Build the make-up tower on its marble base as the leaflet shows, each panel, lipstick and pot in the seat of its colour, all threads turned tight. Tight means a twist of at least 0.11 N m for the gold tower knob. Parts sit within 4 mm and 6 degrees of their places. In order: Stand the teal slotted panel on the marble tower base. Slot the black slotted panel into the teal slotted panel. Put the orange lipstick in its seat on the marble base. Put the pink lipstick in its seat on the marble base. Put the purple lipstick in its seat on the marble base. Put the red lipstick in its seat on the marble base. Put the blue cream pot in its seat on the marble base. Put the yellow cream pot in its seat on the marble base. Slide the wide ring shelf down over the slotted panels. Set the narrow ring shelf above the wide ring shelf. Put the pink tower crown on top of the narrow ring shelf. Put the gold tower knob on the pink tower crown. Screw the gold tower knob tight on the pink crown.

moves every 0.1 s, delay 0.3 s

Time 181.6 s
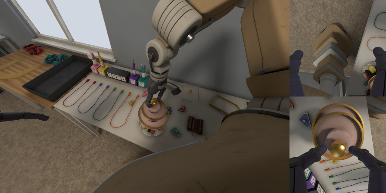C552 R511589313501600500440501420040t500471646i500528646e558495326 L414570265500600500520500598126t500575646i500426647e386487219 E471552

R501498499500442500500
R500499499499441500500e499499499
R500499499500442500500
R501499499500442500500
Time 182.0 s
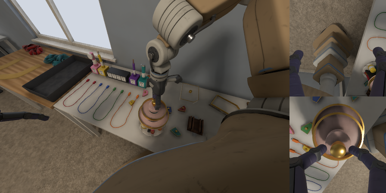C552 R511589313501600500519500402040t500471646i500528646e558494325 L414570265500600500520500598126t500575646i500426647e386487219 E471552

R501499499500441500500e499498499
R501499499499442500500
R500499499499441500500
R500499499499442500500e499498499
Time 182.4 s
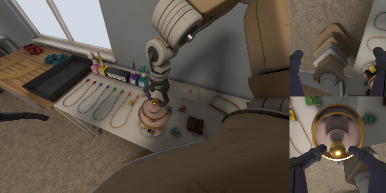C552 R511588313501600500586499449040t500471646i500528646e558493325 L414570265500600500520500598126t500575646i500426647e386487219 E471552

R501499499500442500500
R501498499500442501500
R501498499499443500500e499498499
R501499499499442500500
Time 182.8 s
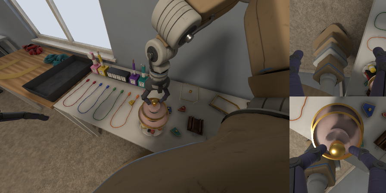C552 R511589313501600499595499530040t500471646i500528646e557493324 L414570265500600500520500598126t500575646i500426647e386487219 E471552

R500499499500441500500
R500499499500441500500e499498499
R501499499499441500500
R501499499499446500500e499497498
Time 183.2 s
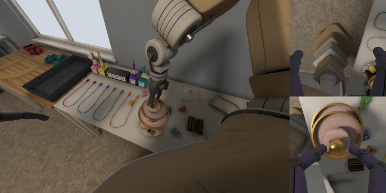C552 R511588313502600500542500591040t500471646i500528646e557492323 L414570265500600500520500598126t500575646i500426647e386487219 E471552

R501499499500464500500
R501499499500486500500
hold
hold
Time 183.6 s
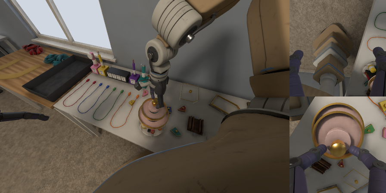C552 R511589313501600500461501592040t500471646i500528646e557491323 L414570265500600500520500598126t500575646i500426647e386487219 E471552

Rt500505500i500496500
hold
Rt500505500i500496500
Rt500505500i500496500
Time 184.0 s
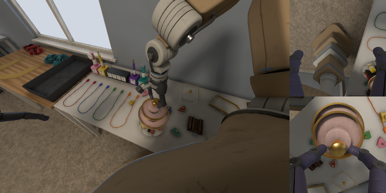C552 R511589313501600500450501587040t500471646i500528646e557490322 L414570265500600500520500598126t500575646i500426647e386487219 E471552

Rt500505500i500496500
Rt500505500i500496500
Rt500501500i500499500
Rt500511495i500484494
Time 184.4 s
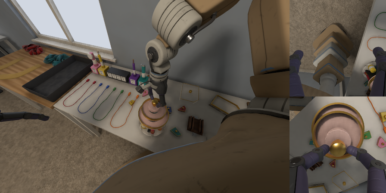C552 R511589313501600500450501587030t500478646i500524646e557490322 L414570265500600500520500598126t500575646i500426647e386487219 E471552

Rt500522490i500469486
Rt500529485i500459477
hold
R500502499
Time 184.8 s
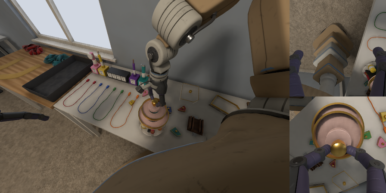C552 R511589313501600500450501587024t500481646i500522646e557490322 L414570265500600500520500598126t500575646i500426647e386487219 E471552

R500505499500504500500t500528486
R501504499500523500500
R501504499500544500500
R501504499501556500500e498505503
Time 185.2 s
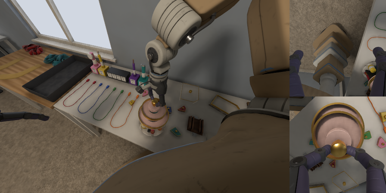C552 R511589313501600500451501587022t500482645i500520645e556491323 L414570265500600500520500598126t500575646i500426647e386487219 E471552

R501504500501560500500e498504502
R501504500501560500500e498504503
R501504500501559500500e499505504
R502504500501559500500e499505504
